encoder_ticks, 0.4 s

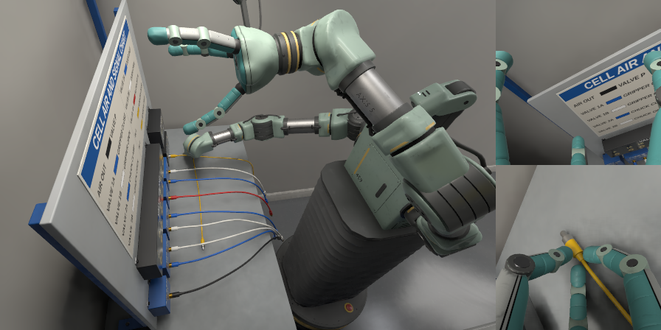R joints 69 29 -67 45 61 -111 -46, 655 -495 868, 8 -69 -72, -9 71 -70, 14, tips 0 -16 147, 13 7 146, -13 7 146. L joints 139 11 -95 67 -139 82 -51, 655 40 1536, 98 0 -17, 0 -100 0, 142, tips 0 82 147, 71 -41 147, -71 -41 147. Torso joints 360. Base. Camera 639 403 1732, -19 -65 -74, -98 20 8
2833,2372,1282,2555,2738,785,1526,14,0,-16,147,13,7,146,-13,7,146,3632,2168,964,2806,472,2977,1464,142,0,82,147,71,-41,147,-71,-41,147,360,0,0,2048

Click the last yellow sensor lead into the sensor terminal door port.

2831,2369,1279,2545,2733,798,1521,15,0,-16,147,13,9,147,-13,8,147,3631,2167,964,2803,472,2976,1463,142,0,82,147,71,-41,147,-71,-41,147,359,0,0,2048
